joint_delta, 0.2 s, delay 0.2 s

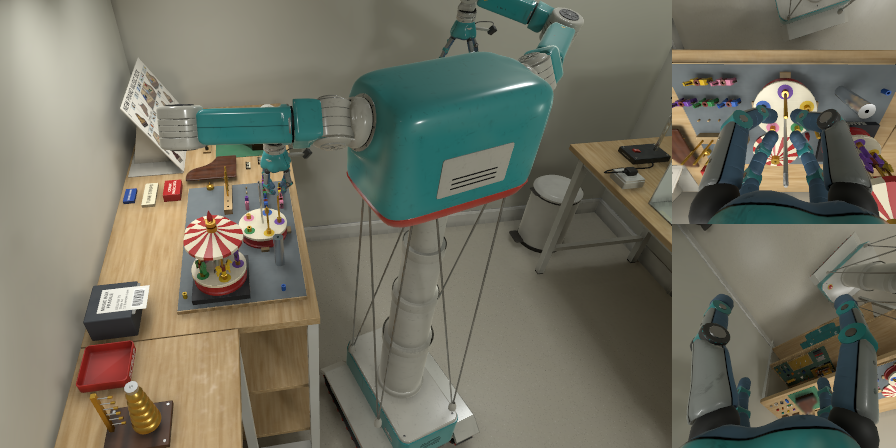R joints 69 75 -50 101 -83 102 131, 447 -371 381, 0 0 -100, 0 100 0, 126, tips 0 -73 123, 72 0 123, 0 72 123, -72 0 123. L joints 47 86 -70 139 -109 72 -83, 273 336 181, 0 0 -100, -87 -50 0, 24, tips 0 19 123, 19 0 123, 0 -19 123, -19 0 123. Torso joints 631. Base. Camera -811 673 1010, 68 -33 -65, -42 -91 2

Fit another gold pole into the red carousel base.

R500500500501500500501500m500500500r500500500 L555429523349574534407501t500501500i500500500m500499500r500500500 B500500500
